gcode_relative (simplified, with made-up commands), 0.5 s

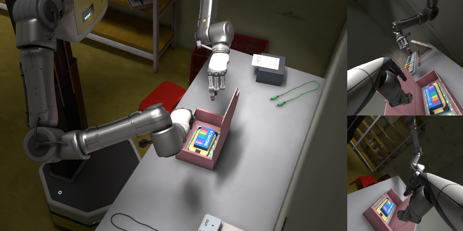R 557 -233 1080, 16 39 -91, -21 91 35, 27, tips 14 20 134, 17 79 136, 7 47 81, -10 43 72. L 591 -5 1046, 20 -42 -89, -12 89 -45, 23, tips 14 -23 134, 17 -77 135, 7 -47 79, -10 -44 71. Base. Camera 810 -1095 2152, -21 63 -74, 93 35 3

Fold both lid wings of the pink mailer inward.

T1 G91 G1 X41.4 Y17.7 Z4.6 A3.5 B-3.8 C17.7 S23.5
T1 M100 (thumb) 0.1 1.0 0.9
T1 M100 (index) -0.5 -0.5 -0.1
T1 M100 (middle) 0.2 0.2 -0.3
T1 M100 (ring) 0.4 0.0 -0.4
T2 G91 G1 X11.2 Y35.7 Z27.7 A2.0 B-8.1 C-29.6 S23.4
T2 M100 (thumb) 0.4 -2.3 0.0
T2 M100 (index) 0.2 1.2 0.3
T2 M100 (middle) 0.1 -0.3 0.2
T2 M100 (ring) -0.2 0.0 -0.6
